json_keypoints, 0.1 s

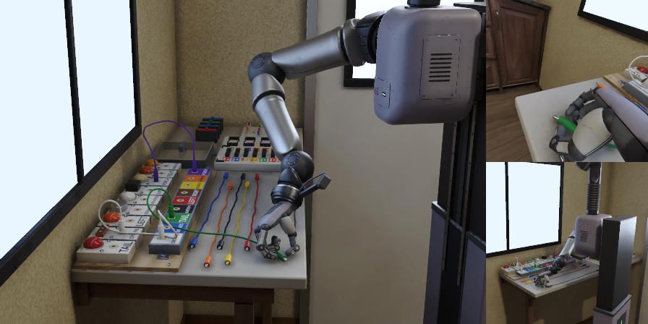R 332 68 -3, -18 48 -86, 94 34 0, 10, tips 14 24 91, 14 56 91, 5 36 62, -8 34 56. Base. Camera 586 1248 543, -14 -95 -28, -99 15 0
{"arm": {"points": [352.6, 10.4, 99.7, 317.5, 63.4, -3.2, 345.6, 73.5, -3.2], "thumb": [14.5, 23.6, 90.6], "index": [14.4, 55.6, 91.4], "middle": [5.5, 36.5, 62.3], "ring": [-8.2, 33.6, 55.7]}, "base": [0.0, 0.0, 0.000]}

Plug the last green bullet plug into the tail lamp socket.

{"arm": {"points": [355.3, 2.0, 95.3, 320.1, 55.0, -7.5, 348.4, 65.2, -7.5], "thumb": [14.4, 23.1, 90.8], "index": [14.3, 55.4, 91.3], "middle": [5.4, 36.7, 62.1], "ring": [-8.2, 33.6, 55.6]}}
